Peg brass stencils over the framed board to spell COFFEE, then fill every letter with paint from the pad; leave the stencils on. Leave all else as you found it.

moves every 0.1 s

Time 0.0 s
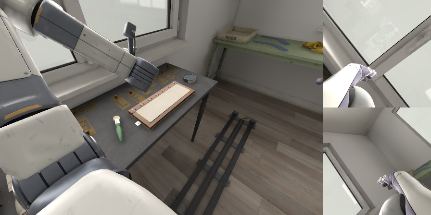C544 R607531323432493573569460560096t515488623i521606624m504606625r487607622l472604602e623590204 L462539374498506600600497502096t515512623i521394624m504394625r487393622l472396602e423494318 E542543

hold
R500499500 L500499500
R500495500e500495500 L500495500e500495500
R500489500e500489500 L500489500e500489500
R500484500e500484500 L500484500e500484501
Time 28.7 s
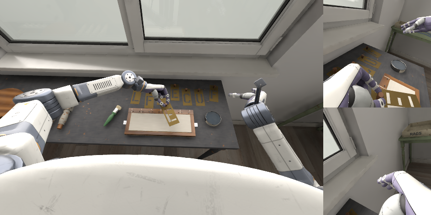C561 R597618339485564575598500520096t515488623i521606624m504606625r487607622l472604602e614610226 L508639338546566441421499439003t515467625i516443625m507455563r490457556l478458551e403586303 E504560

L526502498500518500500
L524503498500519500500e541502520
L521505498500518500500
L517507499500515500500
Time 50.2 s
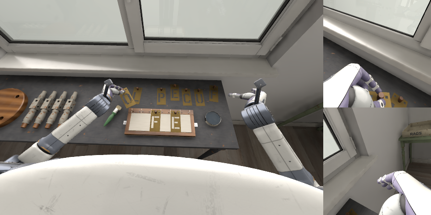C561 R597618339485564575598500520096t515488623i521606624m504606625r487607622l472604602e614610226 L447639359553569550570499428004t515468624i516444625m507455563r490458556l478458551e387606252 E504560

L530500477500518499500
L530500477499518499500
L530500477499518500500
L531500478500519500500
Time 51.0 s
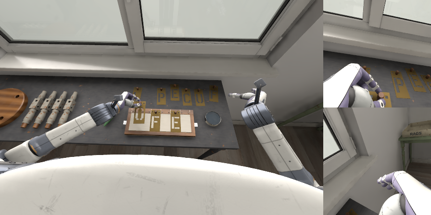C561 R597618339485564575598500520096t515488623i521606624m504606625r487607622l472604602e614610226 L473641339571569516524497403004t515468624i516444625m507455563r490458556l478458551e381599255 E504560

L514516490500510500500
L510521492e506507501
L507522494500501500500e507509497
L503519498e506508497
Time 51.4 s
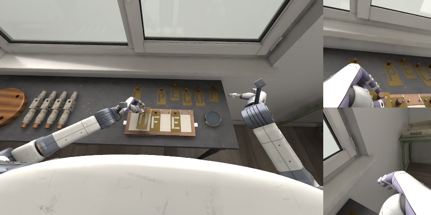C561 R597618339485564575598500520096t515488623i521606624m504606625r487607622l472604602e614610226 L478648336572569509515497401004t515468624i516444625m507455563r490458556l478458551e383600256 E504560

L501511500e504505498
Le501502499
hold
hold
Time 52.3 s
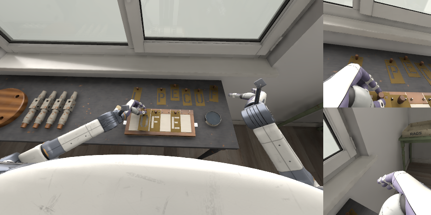C561 R597618339485564575598500520096t515488623i521606624m504606625r487607622l472604602e614610226 L478652336572568513520497402004t515468624i516444625m507455563r490458556l478458551e386604253 E504560

L500505500
L500505500
L500505501501500500500
L500505501502500500500
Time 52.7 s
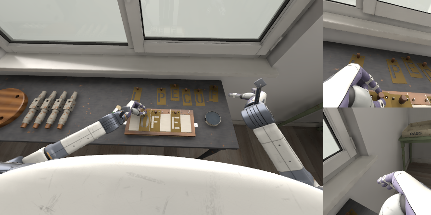C561 R597618339485564575598500520096t515488623i521606624m504606625r487607622l472604602e614610226 L478655336572568515522498403004t515468624i516444625m507455563r490458556l478458551e387606251 E504560

L500505500503500500500
L499504500504500500500
L500503500503500500500
hold
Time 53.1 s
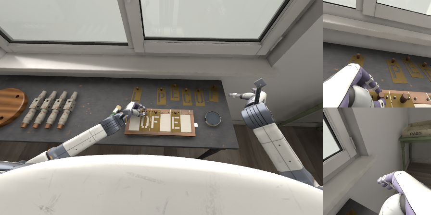C561 R597618339485564575598500520096t515488623i521606624m504606625r487607622l472604602e614610226 L478656336572567518522502403004t515468624i516444625m507455563r490458556l478458551e389608248 E504560

hold
Lt502490498i501508497r500499500
L500499500t501497499i501503499r500499500
Lt500501500i500499500r500501500
L500499501t500503500i500497500r500501500
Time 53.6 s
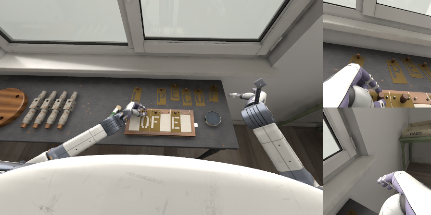C561 R597618339485564575598500520096t515488623i521606624m504606625r487607622l472604602e614610226 L478656336572567518522502403006t515470624i516443626m507455563r490458556l478458551e389608248 E504560

L500498501t500505500i499495500
L500497500t500512500i499485500m500500502r500501504l500502504
L500492499t500510500i499487500m500501507l500501503
L502486500t500503500m500501505r500501507l501502505
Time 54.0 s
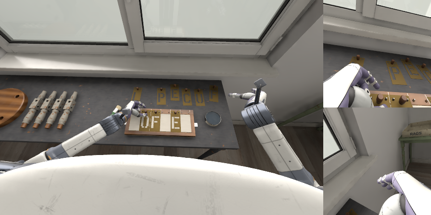C561 R597618339485564575598500520096t515488623i521606624m504606625r487607622l472604602e614610226 L478653336572567518522502403023t515481624i515429626m507456568r490459560l478459554e388608248 E504560

L508476505i500498500m499500506l500500503
L516471511m499500505r500500504l500500503
L527478519m500501504l500500502
L536489525499499500500m500500502r500500502
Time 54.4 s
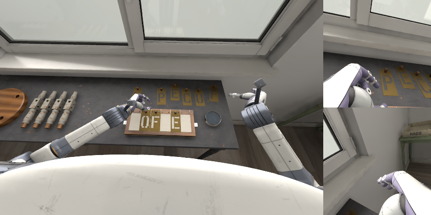C561 R597618339485564575598500520096t515488623i521606624m504606625r487607622l472604602e614610226 L486644342572567518522502403021t515479624i515428626m506457573r490459565l478460558e391609255 E504560

L541496528m500500501l501500501e536520533
L541500528l501500501e538517532
L541502528499499500500e541515530
L541502527l500501501e543513527
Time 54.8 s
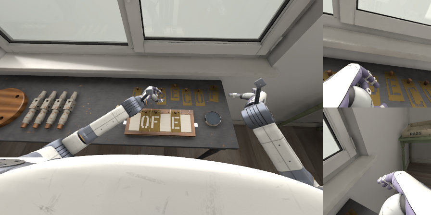C561 R597618339485564575598500520096t515488623i521606624m504606625r487607622l472604602e614610226 L504644354572567518524500403021t515479624i515428626m506457574r490460566l479460559e407616268 E504560

L541501527500499501500e544509526
L541501528500499501500e544506526
L541501528500498500500e545503526
L541502528
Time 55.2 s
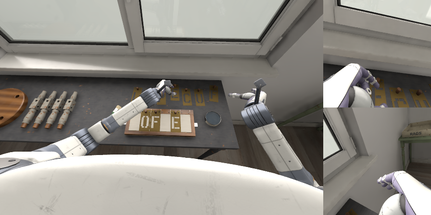C561 R597618339485564575598500520096t515488623i521606624m504606625r487607622l472604602e614610226 L521645366571567519525500403021t515479624i515428626m506457574r490460566l479461559e425619280 E504560

L540503527499499500500
L539506527499499501500
L535512524
L529518519
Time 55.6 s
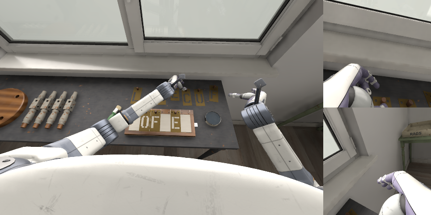C561 R597618339485564575598500520096t515488623i521606624m504606625r487607622l472604602e614610226 L537648377571568519526499403021t515479624i515428626m506457574r490460566l479461559e444617288 E504560

L518520513500499500500
L509517507
L502509503
L500503500
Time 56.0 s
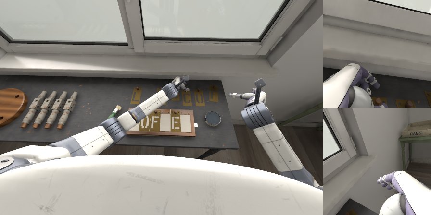C561 R597618339485564575598500520096t515488623i521606624m504606625r487607622l472604602e614610226 L541654379571568519527499404021t515479624i515428626m506457574r490460566l479461559e452616290 E504560

hold
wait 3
L500500501
hold
L500500501
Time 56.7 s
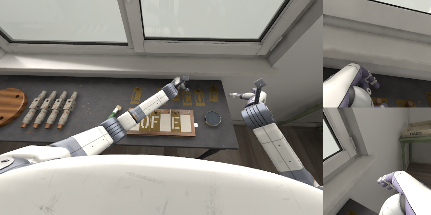C561 R597618339485564575598500520096t515488623i521606624m504606625r487607622l472604602e614610226 L541654379571568519527499404021t515479624i515428626m506457574r490460566l479461559e452616290 E504560

hold
hold
L500508500t500496500i500506500e501500500
L501516500501500500500e504501498
L501519499t500496500i500506500e506501497
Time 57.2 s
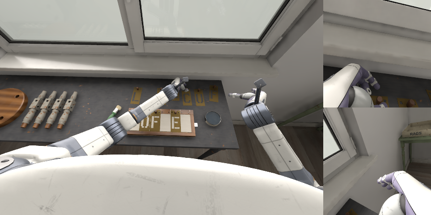C561 R597618339485564575598500520096t515488623i521606624m504606625r487607622l472604602e614610226 L541657380571568520527500404016t515476624i515432626m506457574r490460566l479461559e453616290 E504560

L501517499t500496500i500506500e506501497
L500510500i500506500
L500504500t499497500i500506499
Lt500496500i501506500
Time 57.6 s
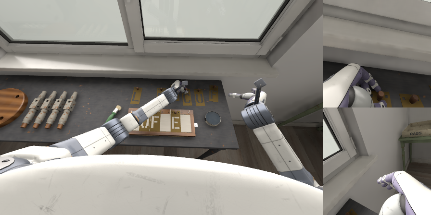C561 R597618339485564575598500520096t515488623i521606624m504606625r487607622l472604602e614610226 L541662379571568520527500404009t515472624i516439626m506457574r490460566l479461559e455616289 E504560

Lt500496500i501505500
Lt500496500i500505500
Lt499500500i500502499
Lt500495499i501506498r500500499
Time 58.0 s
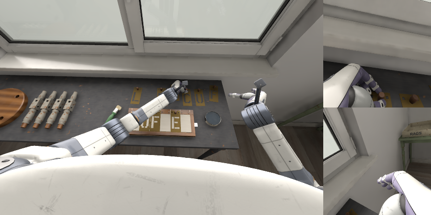C561 R597618339485564575598500520096t515488623i521606624m504606625r487607622l472604602e614610226 L541662379571568520527500404005t515470625i516443626m506457574r490460566l479461559e455616289 E504560

Lt501490497i502511496m500500497r500500497l501500498
Lt501487496i502513495
Lm500500497r500500497l501499497
Lt501487496m500500497r500500497
L500498500m500500497r500500497l500500498
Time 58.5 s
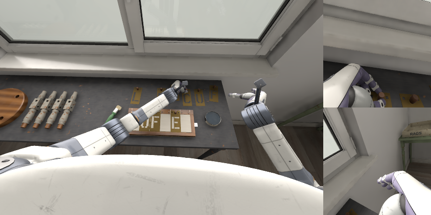C561 R597618339485564575598500520096t515488623i521606624m504606625r487607622l472604602e614610226 L541662379571568520527500404003t515468624i516444625m506457570r490460562l479460556e455616289 E504560

L500491500m500500497r500500497l500500498
L499483500
L498473500t502487496m500500497r500499497l500499498
L496465498
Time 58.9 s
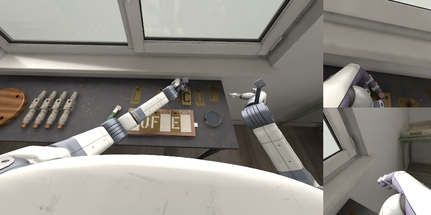C561 R597618339485564575598500520096t515488623i521606624m504606625r487607622l472604602e614610226 L540656379570568520527500404003t514468624i516444625m506456567r490459559l479460554e452616289 E504560

L489464493i502512496m500500497r500499498l500499498e478499503
L479470488
L468480482t503487496m500499498r499499498l500499498
L460490478499501500500
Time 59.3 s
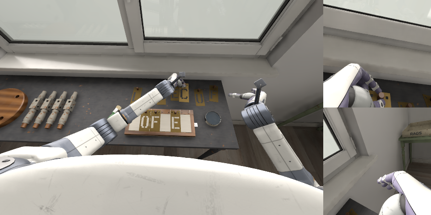C561 R597618339485564575598500520096t515488623i521606624m504606625r487607622l472604602e614610226 L532643375570568520527501404004t514468624i516444625m506456564r490458557l478459552e441617288 E504560

L456498475e452504481
L455500475e451501479
L455501475499501499500
L455500475
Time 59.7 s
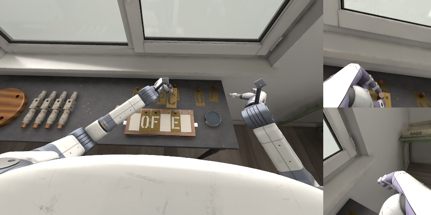C561 R597618339485564575598500520096t515488623i521606624m504606625r487607622l472604602e614610226 L513642364571568519526499403004t514468624i516444625m506455563r490458556l478458551e421618279 E504560

L455500475499501500500
L455501475e454487476
L455501475
L455500475499501500500
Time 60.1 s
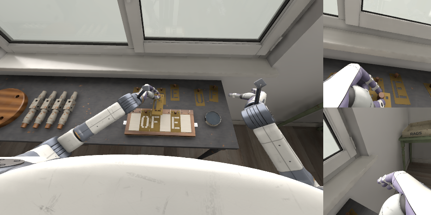C561 R597618339485564575598500520096t515488623i521606624m504606625r487607622l472604602e614610226 L494642353571569518525499403004t514468624i516444625m506455563r490458556l478458551e402614268 E504560

L456500475
L455500475
L456502476t504487496m500500499r500499500e461469474
L457504476499501500500
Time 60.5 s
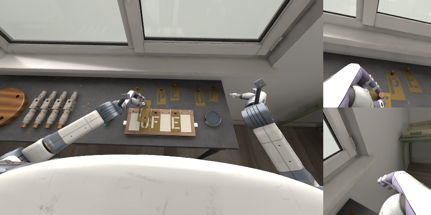C561 R597618339485564575598500520096t515488623i521606624m504606625r487607622l472604602e614610226 L475643342571569517525498403004t514468624i516444625m506455563r490458556l478458551e385603256 E504560

L464511480
L474517486
L485520492
L494518497
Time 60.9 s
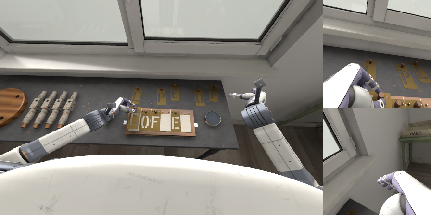C561 R597618339485564575598500520096t515488623i521606624m504606625r487607622l472604602e614610226 L464649336571569516524497403004t515468624i516444626m506455563r490457556l478458551e378596248 E504560

L499511499
hold
L500500500
hold
hold
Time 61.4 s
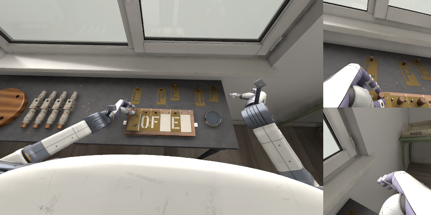C561 R597618339485564575598500520096t515488623i521606624m504606625r487607622l472604602e614610226 L463652336571569516524497403004t515468624i516444626m506455563r490457556l478458551e379597247 E504560

L500502501500499500500
L499503501501498500500
L499504501501498499500
L500504501501498499500
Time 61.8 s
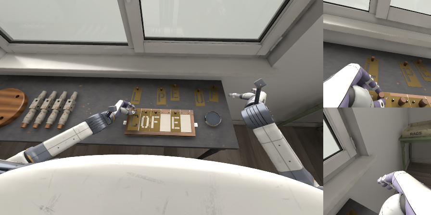C561 R597618339485564575598500520096t515488623i521606624m504606625r487607622l472604602e614610226 L463653336571568518526498403004t515468624i516444626m506455563r490457556l478458551e380599246 E504560

L500505501
L500505500
L500505501501500500500
L500505501502500500500
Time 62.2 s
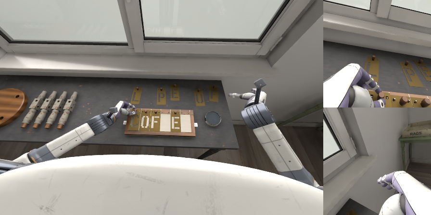C561 R597618339485564575598500520096t515488623i521606624m504606625r487607622l472604602e614610226 L463655337571568519527500404004t515468624i516444625m506455563r490457556l478458551e382601245 E504560

L500505500503500500500
L500505500504499500500
L500504501503499500500
hold
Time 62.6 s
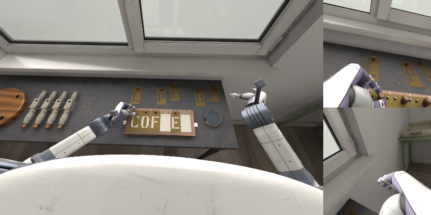C561 R597618339485564575598500520096t515488623i521606624m504606625r487607622l472604602e614610226 L463656337571567523527504404004t516469624i516445625m506455563r490457556l478458551e384604242 E504560

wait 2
Ri499500500m500493500r500499500
Ri497500500m500467494r500480501l501492504
Ri495500500m501445473r501448487l503463506
Rm502450457r502438457l507439486
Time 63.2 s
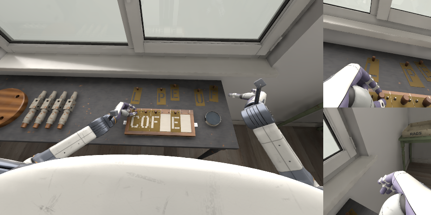C561 R597618339485564575598500520084t515488623i518605624m504570617r488580621l473590608e614610226 L463656337571567523527504404004t516469624i516445625m506455563r490457556l478458551e384604241 E504560

Ri497500500m502474462r502460448l506448460
Rr502488462l504475456
Rm500498493r501499488l500497475
Rm500499494r500500498l500500492
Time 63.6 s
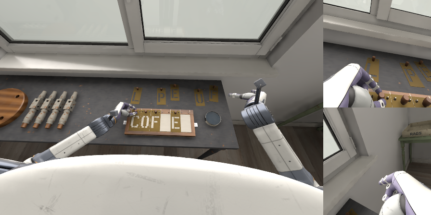C561 R597618339485564575598500520071t515488623i515605624m506544579r490540569l479538565e614610226 L463656337571567523527504404004t516469624i516445625m506455563r490457556l478458551e384604241 E504560

Rt500505501i500491501r500500497l500501495 Lt501490497i501508497
R499502503t500512501i500484501 L500500501t500497499i500503499
R499504506500499500500t500515501i500485501 L500499501t500501500i500499500
R499507511t500513500i500487500 Lt500503500i499497500
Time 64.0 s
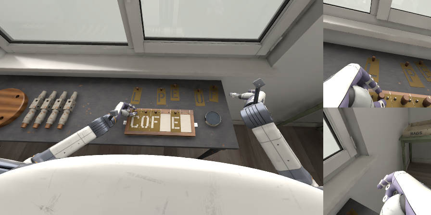C561 R597619340485564575598500520052t515499624i515590625m506543574r490540566l478539560e613611227 L463656337571567523528504404006t516471624i516444625m506455563r490457556l478458551e384604241 E504560

R498509515499498500500t500512500i500487500 L500499501t500504500i499495500
R497512520499498500500t500513500i500488500 L500498500t500512500i499484500m500501505r500500503l500501504
R497515524499498500500t500512500i500490500 L500497500t500510500i499486500m500501504r500501504l500501503
R496517527499497500500t500511500i500495500e494505520 L500492499t500503500m500501508r500502507l501502506
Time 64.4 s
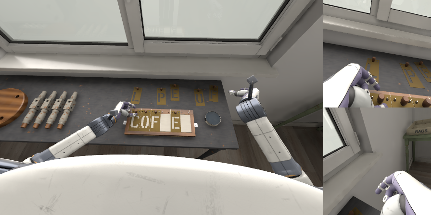C561 R596624348483565574597500523029t515515624i515575625m506543574r490540566l478539560e611613233 L463655337571567523528504404022t515481624i515431625m506456566r490458559l478459553e384603241 E504560

R496517527499497499500t500501500i500497500e495504521 L500485499500501499500t500498500r500501504l500501503
R496518527499497500500t500510498i501486497m500501498r500500498l501500498e493505521 L498472499m500500506r500499503l500500503
R496518528499497500500t500502500i500497500m500501500r499500500l501500500e491505522 L494462500500501500500m500500502r500500502l500500502
R496517528499497500500t501514497i501488497m500500499r500500498l500500499e491504522 L485460500499505502500m500500502r500500502
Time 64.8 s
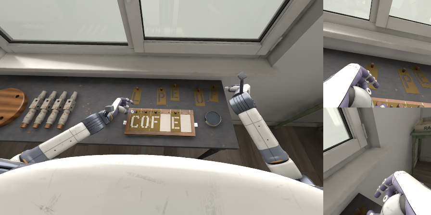C561 R594631360480566572596500527016t515523624i516565624m506544573r490540565l479539559e608615242 L462644336571566522527504404022t516479624i515428625m506457573r490458563l478460558e378597243 E504560

R496518528499497499500t500498501i499506501m500500502r500500501l500500501e491503522 L477466500499509504500
R496519528499497499500m500500501e490502522 L468474501499514506500r500501501l501500501
R496518526499498500500e490502521 L464482500498516506500r500501501
R497513518499498500500 L470488500498512505500
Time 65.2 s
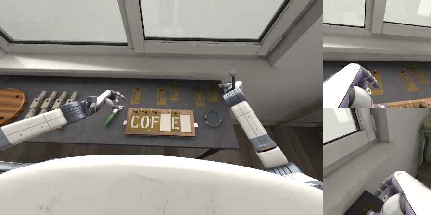C561 R592639372477567570595500531020t515522624i515571625m506544574r490540566l479539560e604616251 L450633336569572508509503400022t516479624i515428625m506457574r490459565l479461559e366569253 E504560

R499508510 L480493500499507503500r500500501
R500506506 L488496499500505502500
R499505506 L488497499500505502500
R499506506500499500500 L489497500500505502500
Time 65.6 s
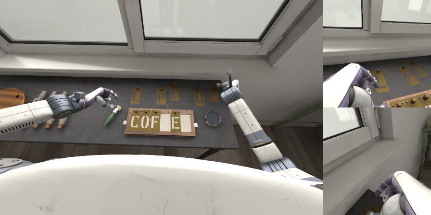C561 R592642376476568570595500532021t515521625i515571625m506544574r490540566l479539560e602617254 L443631335566575502500502400022t515479624i515428625m506457574r490459566l479460559e363557256 E504560

R499505506 L489497501500504501500
R499506506 L488497500500504502500
R499506507 L487497499499505502500
R499508508499500500500 L485496499499506502500
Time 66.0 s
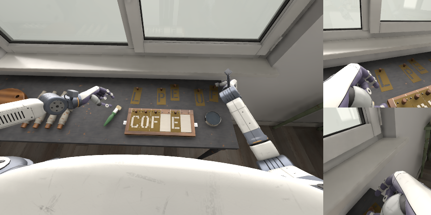C561 R591645378476568569594500533021t515521625i515571625m506544574r490540566l479539560e600617256 L438630335564577498494502400022t515479624i515428625m506457574r490459566l479460559e363553255 E504560

R499509509 L482494500500508503500
R499510508 L482493500501508503500
R499510508 L481493500501508503500
R498511509 L474492499500511504500
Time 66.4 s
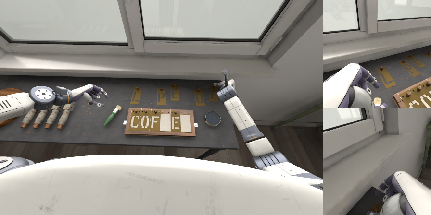C561 R591649382476568569594500533021t515521625i515571625m506544574r490540566l479539560e598617259 L430627335560579491483502401022t515479624i515428625m506457574r490459566l479460559e362550253 E504560

R498514511 L464489500501515506500
R498514510 L458487500501517507500
R499510507 L458487499502517507500
R499505503 L461488499502515506500
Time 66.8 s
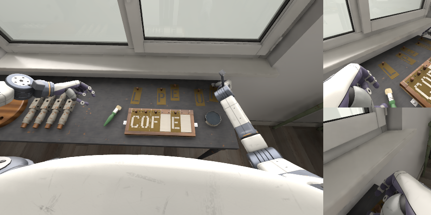C561 R590654386476568569594500533021t515521625i515571625m506544574r490540566l479539560e594618263 L413622334549585480461501408022t515479624i515428625m506457574r490459566l479460559e362547251 E504560

L467490499502513505500
L477494499501510504500
L486496500501506503500
L493498500
